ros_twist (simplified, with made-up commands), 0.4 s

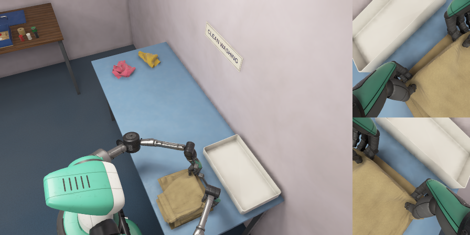R 593 -79 864, -46 6 -89, 88 16 -44, 1, tips 19 42 123, 16 59 126, 4 56 125, -13 51 122, -28 53 109. L 596 101 863, -46 -5 -89, -88 18 45, 2, tips 17 -44 122, 20 -63 126, 3 -60 126, -13 -55 122, -28 -56 109. Base. Camera 173 -539 2320, 28 57 -77, 91 -42 2

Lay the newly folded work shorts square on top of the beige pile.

right_twist: {linear: {x: 0.030, y: 0.004, z: -0.019}, angular: {x: -0.02, y: 0.05, z: 0.04}}
right_gripper: {position: 0.000}
right_thumb: {thumb_x: 0.000, thumb_y: 0.000, thumb_z: 0.000}
right_index: {index_x: 0.000, index_y: 0.000, index_z: 0.000}
right_middle: {middle_x: 0.000, middle_y: 0.000, middle_z: 0.000}
right_ring: {ring_x: 0.000, ring_y: 0.000, ring_z: 0.000}
right_little: {little_x: 0.000, little_y: 0.000, little_z: 0.000}
left_twist: {linear: {x: 0.023, y: 0.003, z: -0.020}, angular: {x: -0.01, y: 0.05, z: 0.05}}
left_gripper: {position: 0.000}
left_thumb: {thumb_x: 0.000, thumb_y: 0.000, thumb_z: 0.000}
left_index: {index_x: 0.000, index_y: 0.000, index_z: 0.000}
left_middle: {middle_x: 0.000, middle_y: 0.000, middle_z: 0.000}
left_ring: {ring_x: 0.000, ring_y: 0.000, ring_z: 0.000}
left_little: {little_x: 0.000, little_y: 0.000, little_z: 0.000}
cmd_vel: {linear: {x: 0.000, y: 0.000}, angular: {z: 0.000}}
